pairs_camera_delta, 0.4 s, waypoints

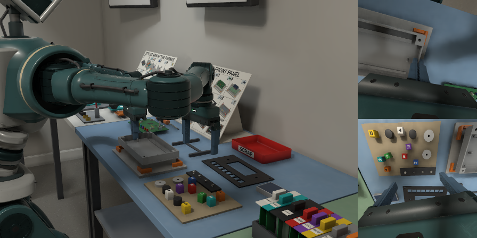R 61 75 1120, -1 96 27, -63 -22 74, 110. L -163 62 1431, 0 96 28, -47 -24 85, 2. Base. Camera 507, 0 -96 -27

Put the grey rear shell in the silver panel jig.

R: position x=+0 y=+0 z=+0 | L: position x=+0 y=+4 z=+1 rotation rx=-0.6 ry=+0.1 rz=-0.3 grip=-2 | base forward=+0 left=+0 turn_left=+0.0
